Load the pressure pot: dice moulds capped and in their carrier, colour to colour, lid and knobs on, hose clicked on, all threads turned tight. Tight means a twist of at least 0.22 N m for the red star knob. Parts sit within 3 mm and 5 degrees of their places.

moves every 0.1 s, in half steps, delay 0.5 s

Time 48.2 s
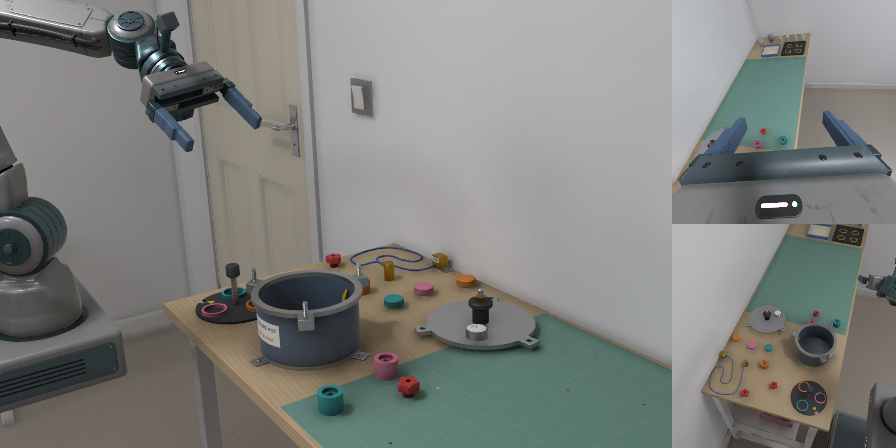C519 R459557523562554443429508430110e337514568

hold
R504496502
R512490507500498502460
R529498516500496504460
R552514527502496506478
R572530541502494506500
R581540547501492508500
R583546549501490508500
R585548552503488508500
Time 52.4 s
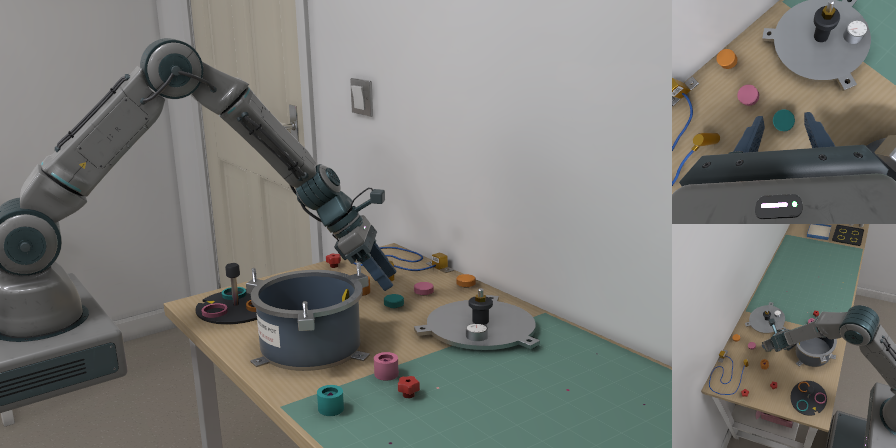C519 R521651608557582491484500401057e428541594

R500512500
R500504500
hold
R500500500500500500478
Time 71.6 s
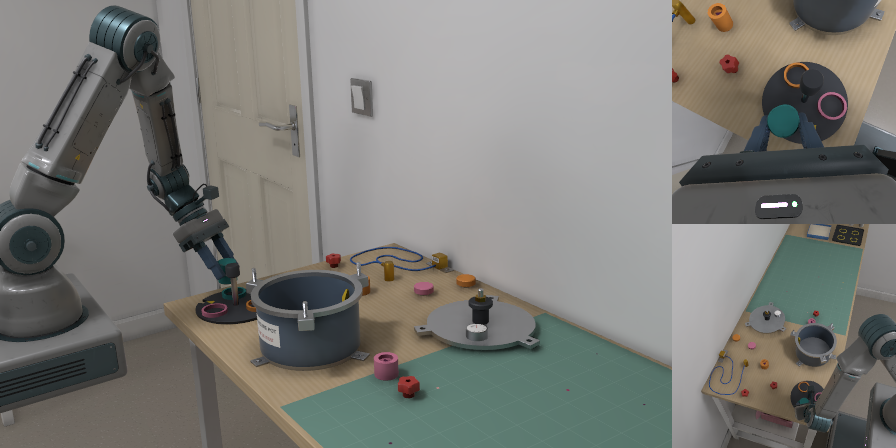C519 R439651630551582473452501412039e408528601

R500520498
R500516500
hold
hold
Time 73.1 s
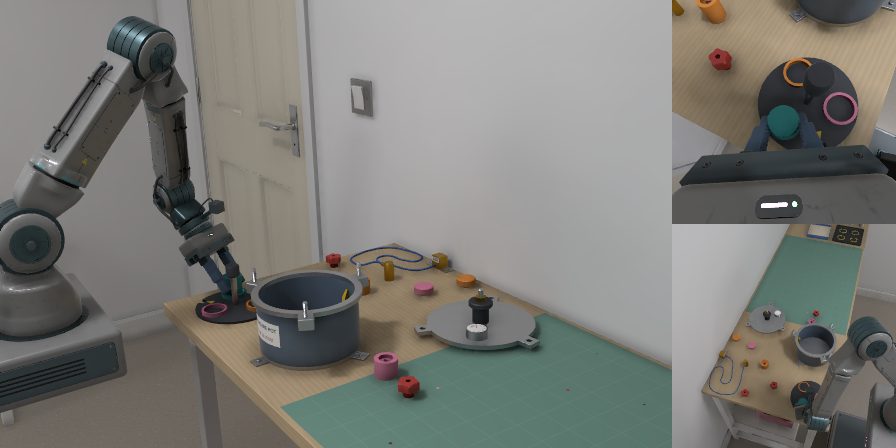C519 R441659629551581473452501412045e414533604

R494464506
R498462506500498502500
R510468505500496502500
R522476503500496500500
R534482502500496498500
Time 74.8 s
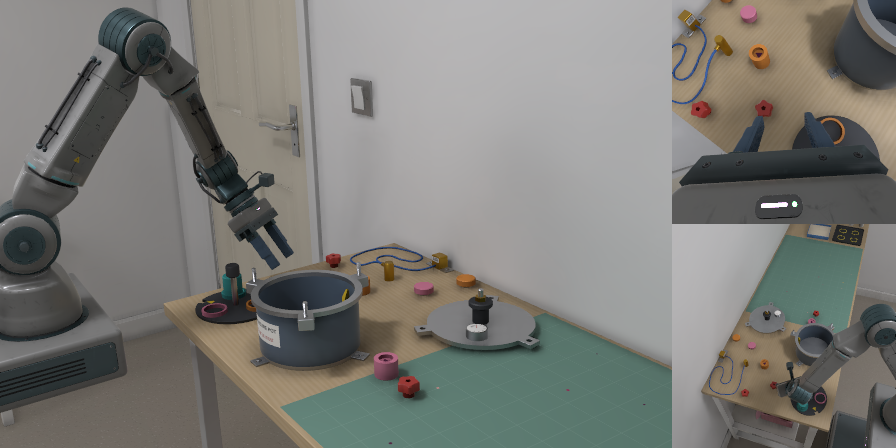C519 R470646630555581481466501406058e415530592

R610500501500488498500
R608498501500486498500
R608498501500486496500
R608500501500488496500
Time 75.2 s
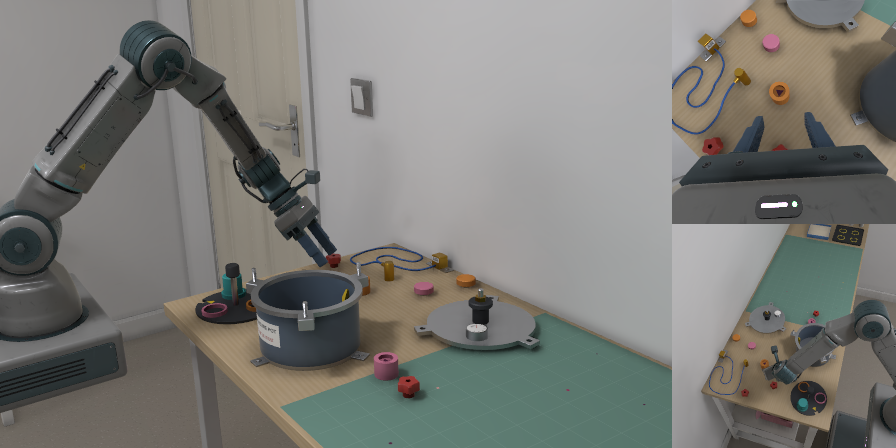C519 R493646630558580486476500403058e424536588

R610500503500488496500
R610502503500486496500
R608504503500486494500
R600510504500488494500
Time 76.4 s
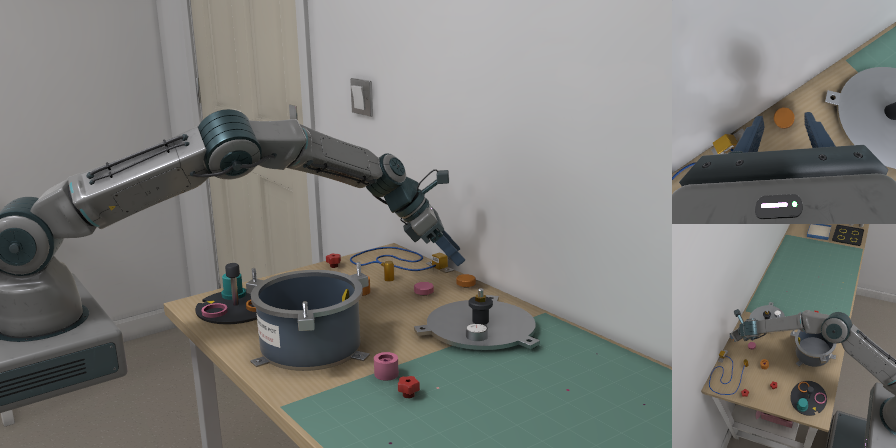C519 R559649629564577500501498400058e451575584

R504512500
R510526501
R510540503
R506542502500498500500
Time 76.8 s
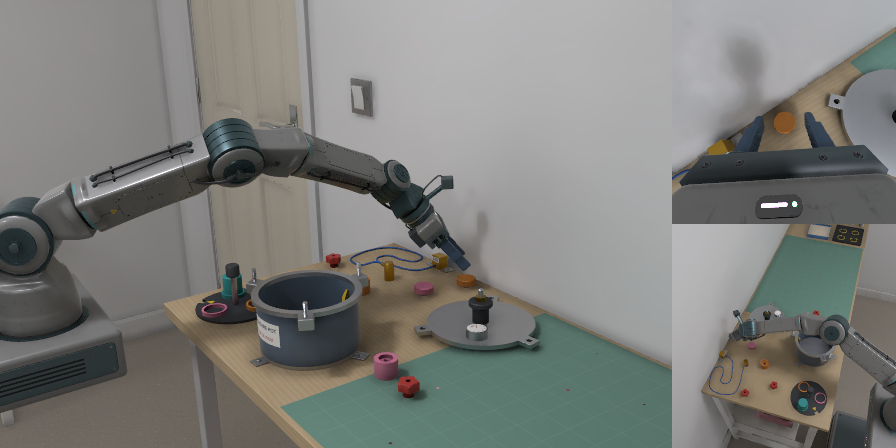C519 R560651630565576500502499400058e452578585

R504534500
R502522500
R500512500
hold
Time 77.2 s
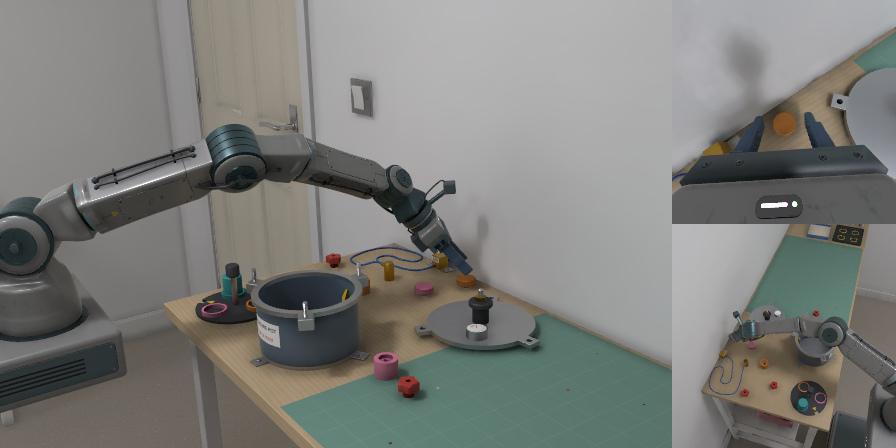C519 R562654630565576500502499400058e453581585

hold
R500498500500500500478
hold
hold
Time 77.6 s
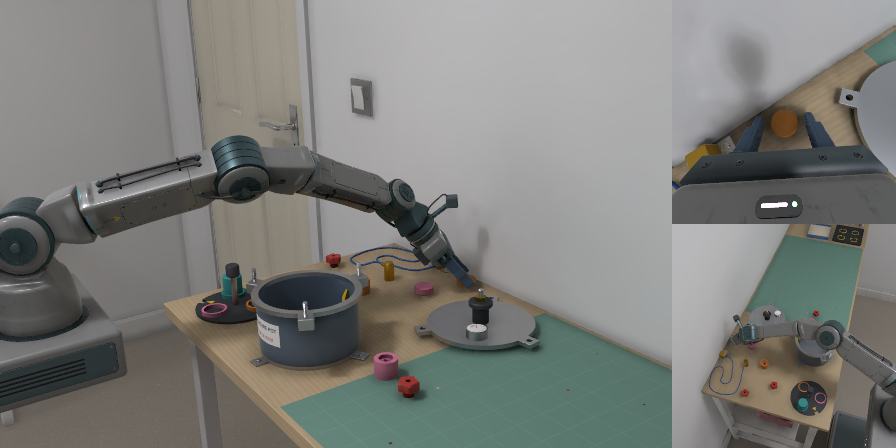C519 R562661630565576501503499400058e454586586

hold
hold
R498492500500500500496
R498480500
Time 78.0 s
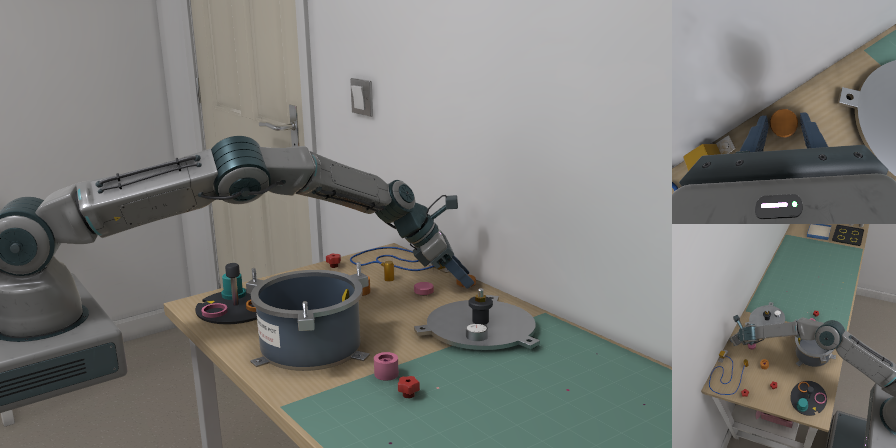C519 R562661630565576501503499400039e454586586

R494466500
R486458499500498500500
R462454496500490500500
R434454492500484500500
R415460488500480502500
R405468488500476502500
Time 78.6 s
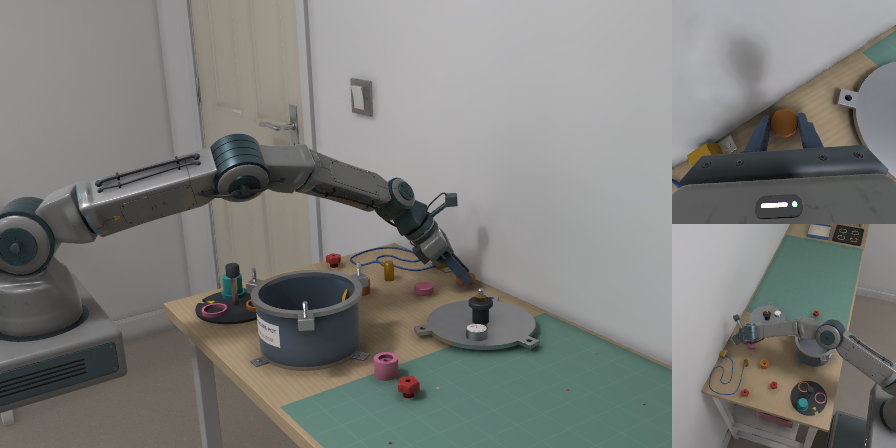C519 R562659630565576501503499400038e454585586

R401476488500474502500
R397478487500474502500
R396484489500474502500e448426469
R396488489500474502500e448434471
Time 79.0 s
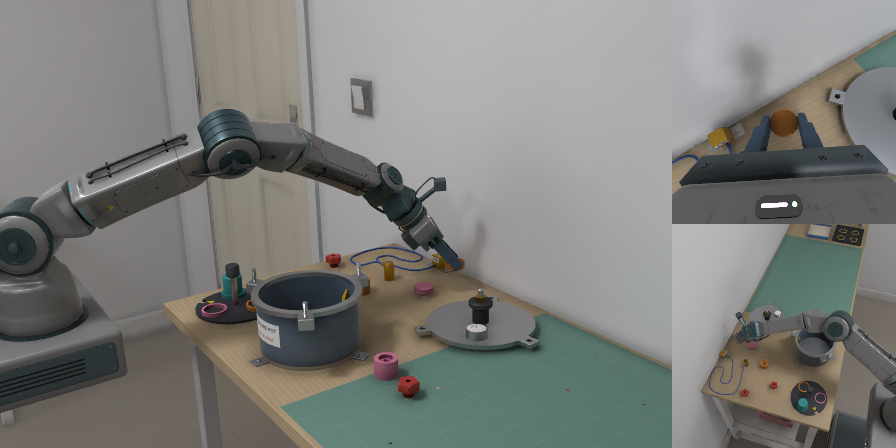C519 R554650629565576505509499400038e450570581

R397494487500476500500e452444469
R397498487500476500500e459458455
R405508488500478502500e476478442
R419518489500482502500e490496439
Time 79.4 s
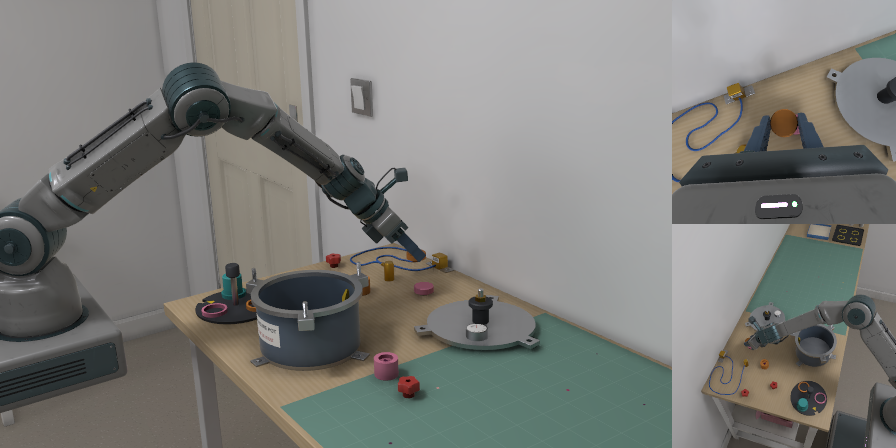C519 R533644627563576516527499404038e440550573

R444522494502488500500e503510452
R472524498e512518469
R490516501e511514485
Re506506494
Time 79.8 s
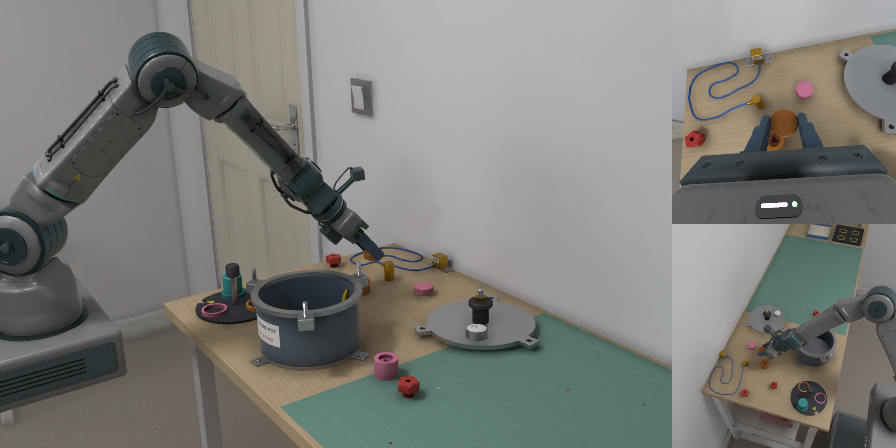C519 R511642624559576527544498410038e429538565

hold
R500500500
R502502500
R510504507
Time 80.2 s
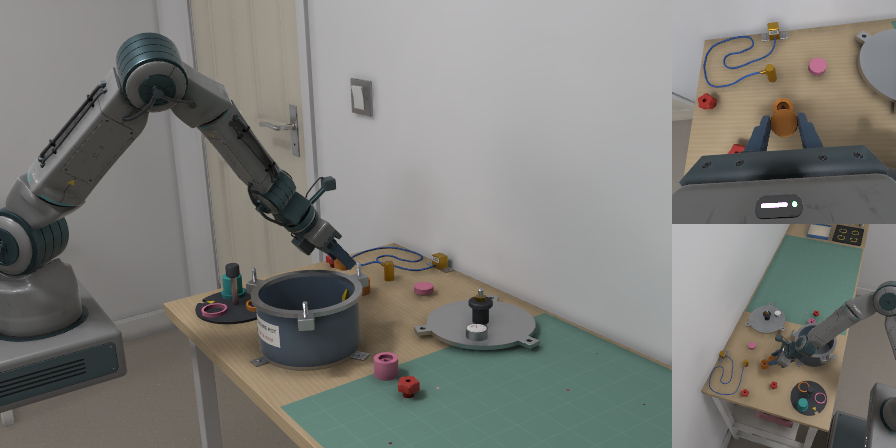C519 R499647623555576533552499415038e429539555

R521508513
R533518520
R539526525
R531526520498498500500
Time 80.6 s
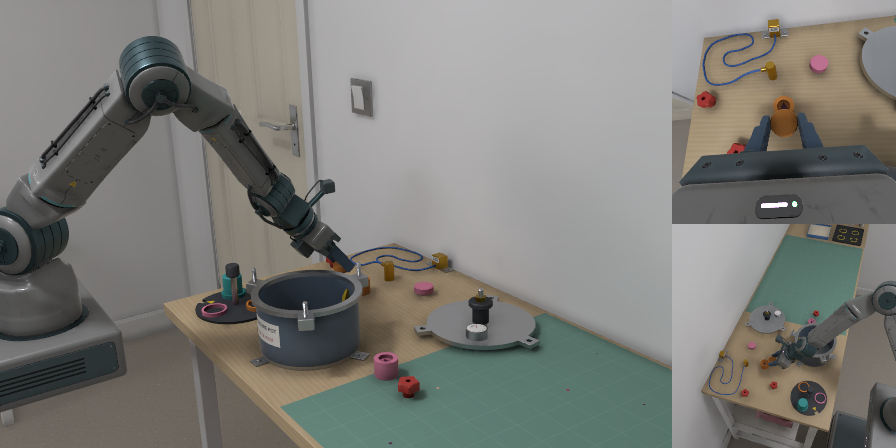C519 R498647623555576533552499415038e430540554

R515522509
R504518502500500500500
R502514500
R502510500
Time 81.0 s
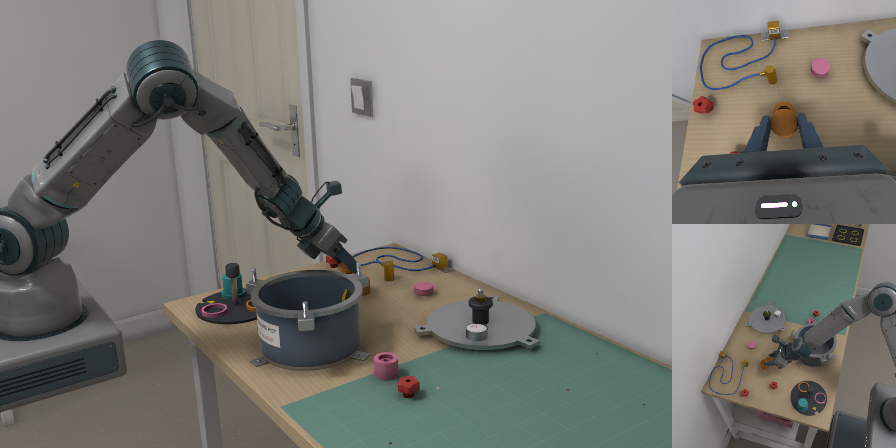C519 R503649625555577533552499415038e433542557

hold
hold
R500500500500500500500
hold
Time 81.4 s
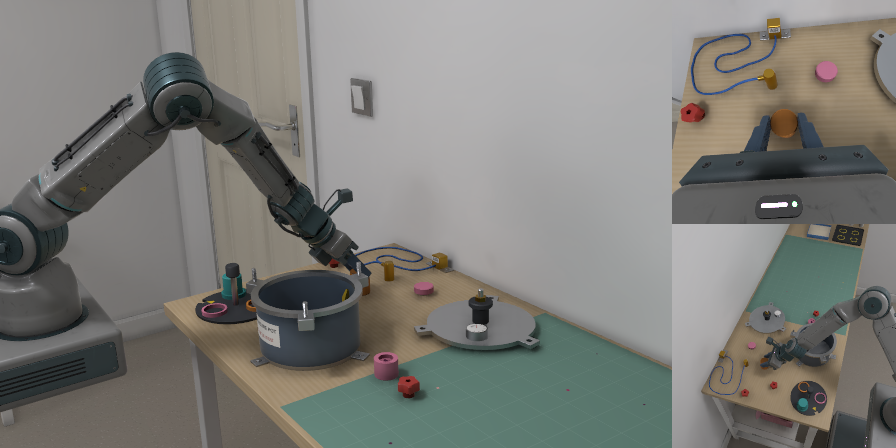C519 R507655628555577533553498415038e437547560

hold
hold
R500500500500500500511
hold
hold
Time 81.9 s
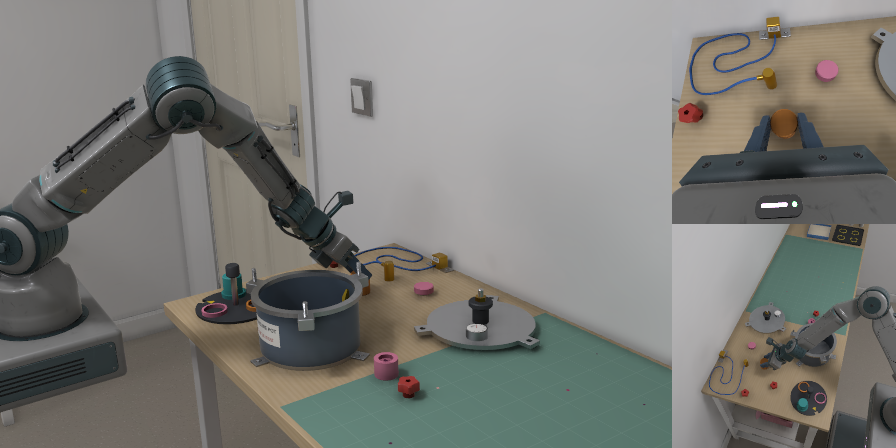C519 R507655628555577533553499415038e438548559

hold
R500502500500500502500
R498512500496500506500
R498516500493500510500
R498516500493500512500
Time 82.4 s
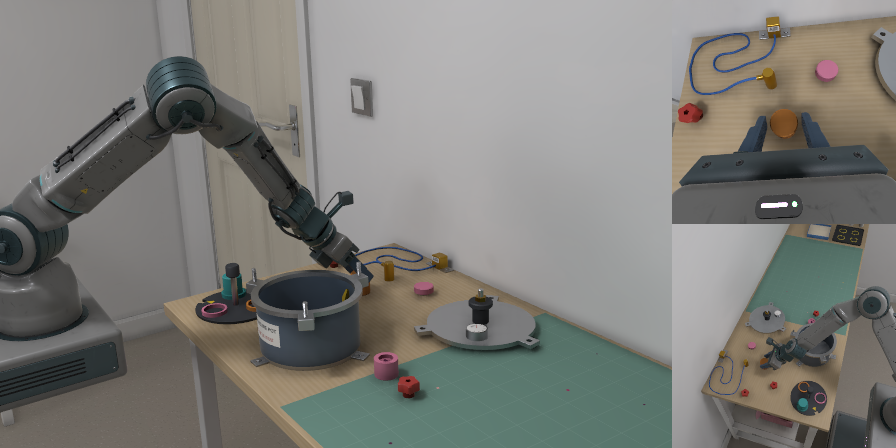C519 R507655628555577533553499415049e438548559

R500512498493500510500
R498510498493500510500e486486559
R498510500493500510500e486490555
R500508500495500508500e496498530
R500508502496500506500e513512485
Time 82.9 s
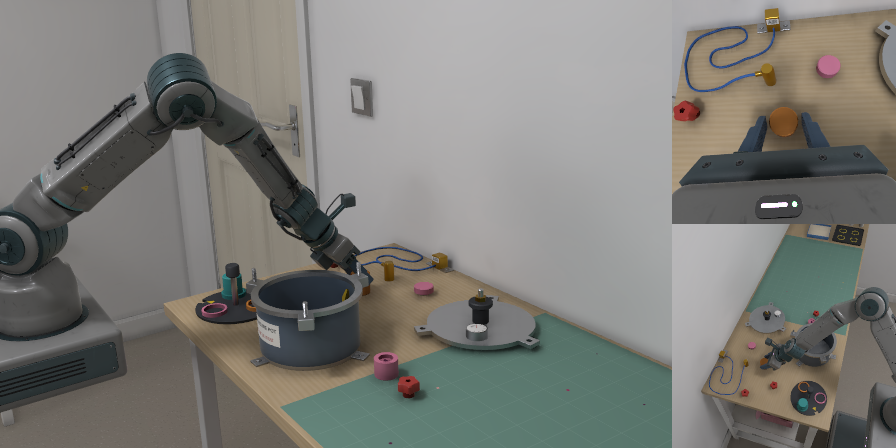C519 R507657628552579531553499415049e437547564

R500506498496502506500e518518465
hold
hold
hold
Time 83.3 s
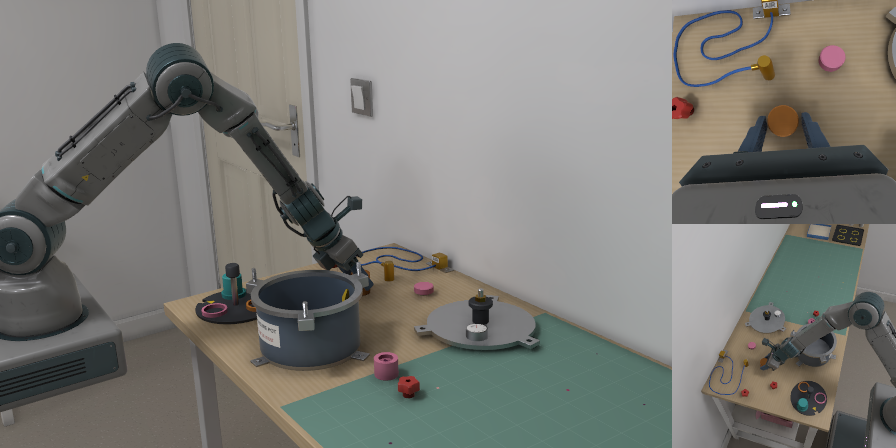C519 R507660628546585527553499415049e434544577

R500500500500500500487
hold
R500500500
hold
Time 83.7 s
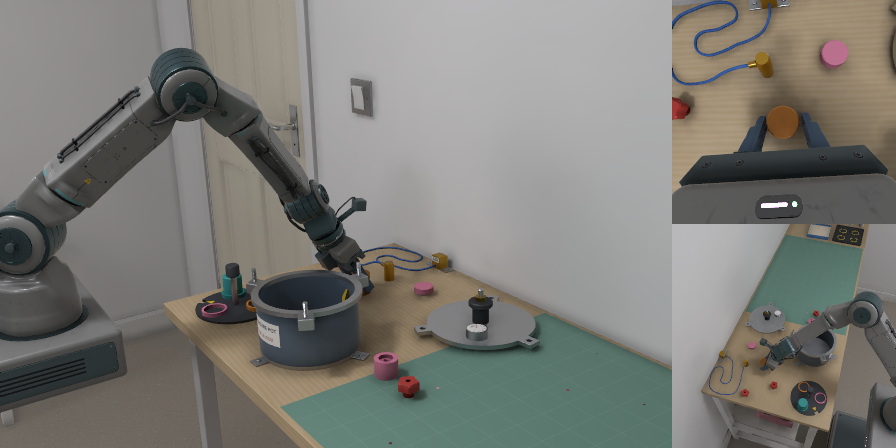C519 R507661628543587525552498415049e437546573

R500494500500500500496
R500484500
R496470498500498500500
R492460495502494500500
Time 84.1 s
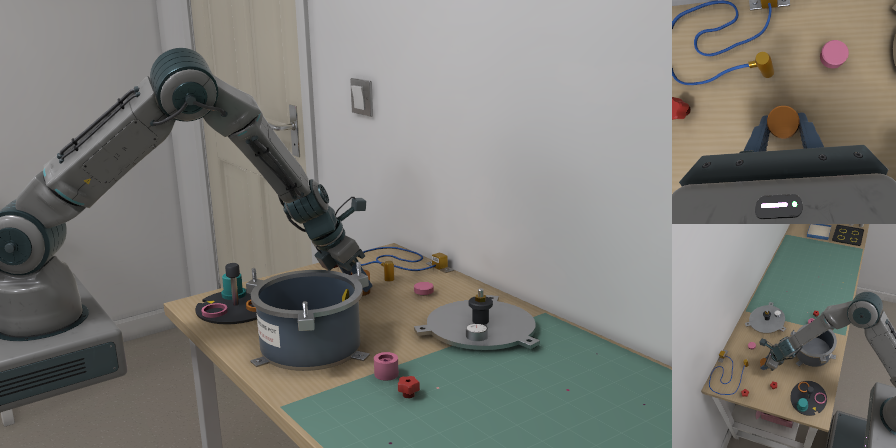C519 R507661628543587525552498415039e437546574

R482458493502486500500
R469466490500478500500
R455474485500470500500
R447480483500466500500
R443486478500464502500
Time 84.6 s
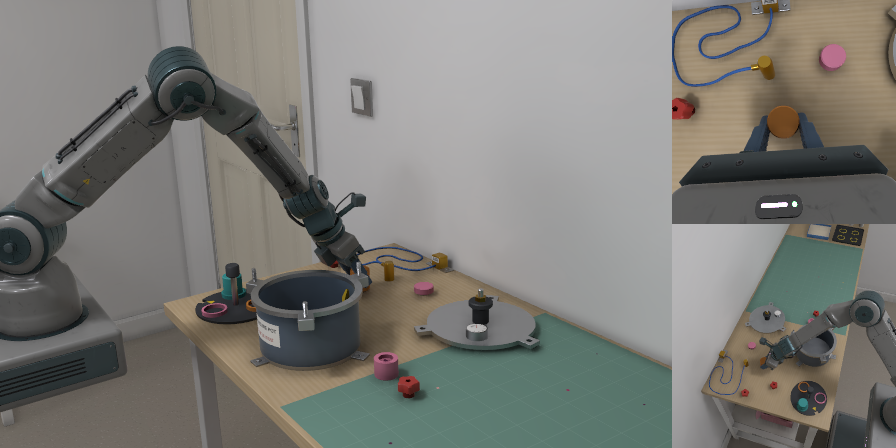C519 R507658628543587525553498415039e436545571

R439490478500464502500
R437494478502464502500
R435496478502464500500
R433498476500464500500
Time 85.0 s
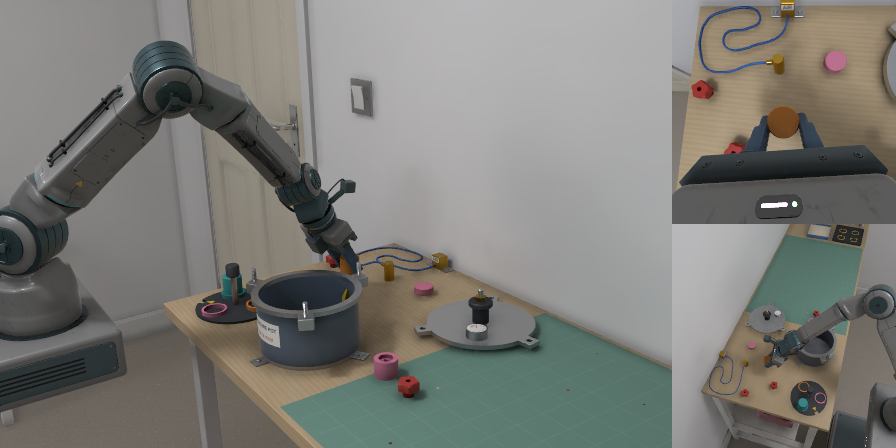C519 R500650626539587531565498424039e433542559

R433498476500464500500
R433500476500464502500
R434500474500464502500
R434502474500464500500
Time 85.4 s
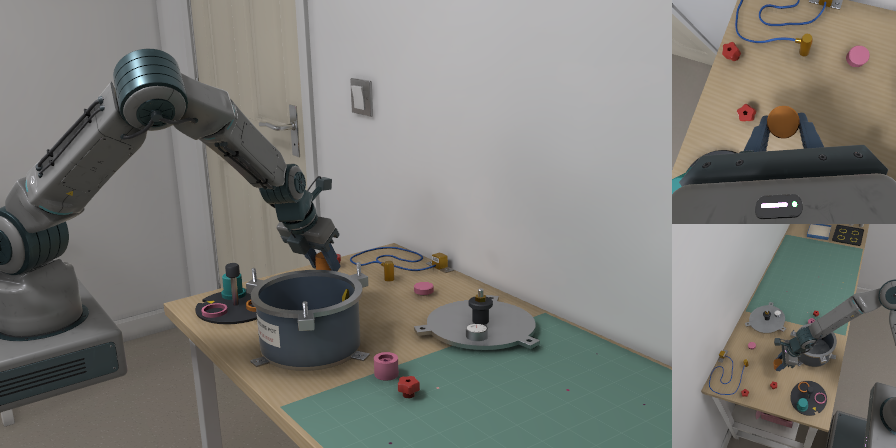C519 R487648621529587540582499443039e430544541

R433504476500464500500
R441508480500466502500
R453512485500472502500
R466518492500480502500
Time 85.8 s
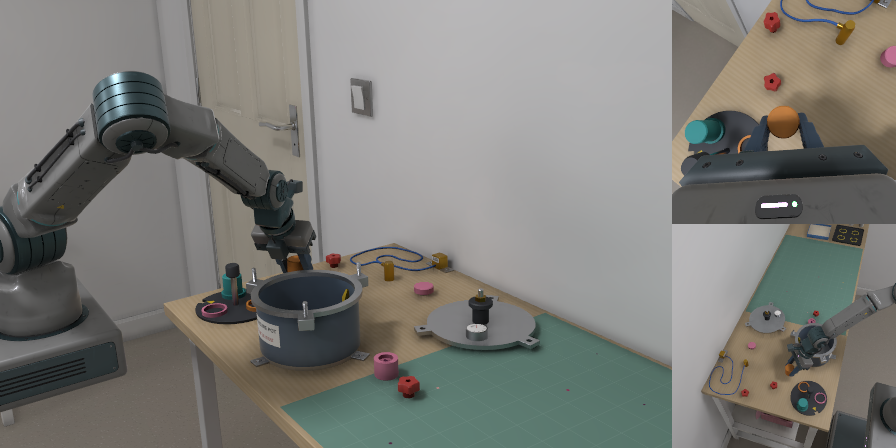C519 R473648616517587546594499467039e426550525

R480522499500490500500
R490520501500496500500
hold
hold
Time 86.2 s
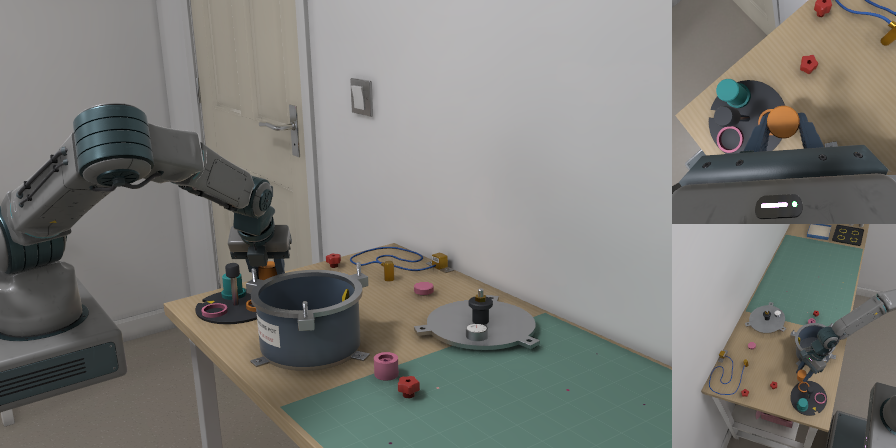C519 R459649611505587548600499493039e423558512

hold
hold
R499512508
R501524516
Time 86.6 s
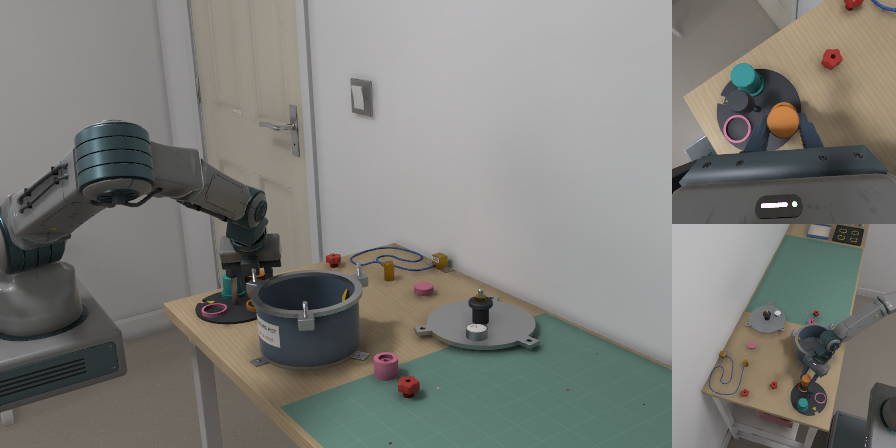C519 R454653610499587549600499502039e423562509

R501528516
R499524508
R498520500
R500516500
hold
